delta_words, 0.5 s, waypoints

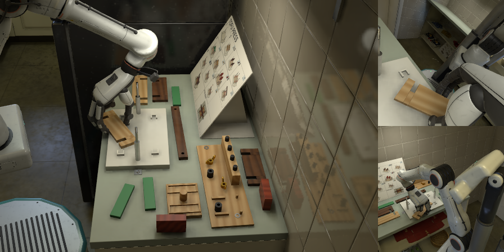R -222 910 1137, 3 100 -2, -89 2 -45, 55, tips 21 25 176, 33 101 178, 9 103 178, -14 58 83, -30 58 75. Base. Camera 950, 2 62 78, 100 -3 0

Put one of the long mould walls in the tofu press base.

R left 5 up 31 near 5 cw 5 tipleft 1 close 15t502520497i499493499m500490497r499503497l500501498
